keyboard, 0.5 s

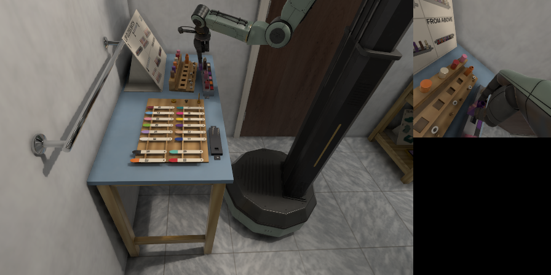R 0 548 1173, 9 99 -9, 2 8 100, 5, tips 19 39 148, 22 72 150, 8 53 79, -13 49 71. Base. Camera 1415, 4 69 72, 100 -6 0

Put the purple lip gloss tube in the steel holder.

> d21 f6 s6 k1 q1 l2 x5 middle 0 1 -1 ring -1 2 -2
